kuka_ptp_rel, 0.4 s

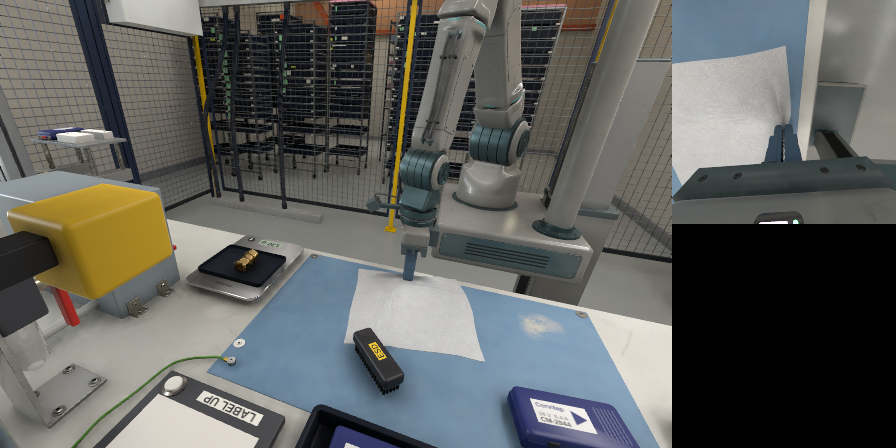R joints -64 30 1 135 -2 15 60, 207 320 14, 0 1 -100, 13 -99 -1, 2. Torso joints 545. Camera 167 887 379, 31 -85 -42, -94 -35 2

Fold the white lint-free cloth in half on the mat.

PTP_REL {A1 0.27, A2 -0.14, A3 0.01, A4 0.40, A5 -0.03, A6 -0.25, A7 -0.23}
GRIP(4.9)
